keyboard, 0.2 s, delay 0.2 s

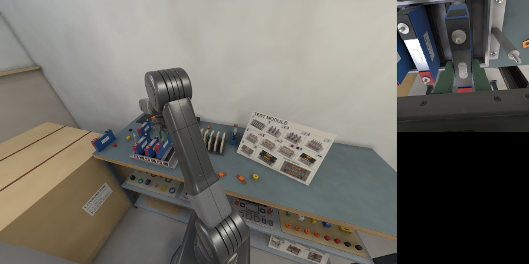R -215 533 609, -5 99 -16, 96 0 -29, 26. Base. Head 17 38. Camera 684, 0 62 79, 100 0 0

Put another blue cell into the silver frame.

> f8 x15
